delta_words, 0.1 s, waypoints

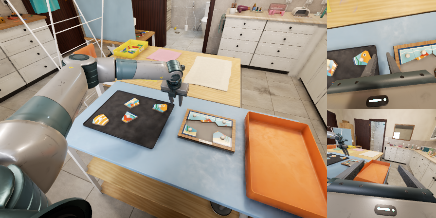R 529 365 -22, 8 7 99, 100 3 -8, 128. L 71 557 656, 12 94 32, 94 0 -35, 38. Base. Head 26 43. Camera 637, 0 68 73, 100 0 0

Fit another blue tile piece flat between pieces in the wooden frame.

R right 0 tipaway 0 L left 73 down 7 away 28 tipnear 2 ccw 1 tipleft 1 B500500500 E499500
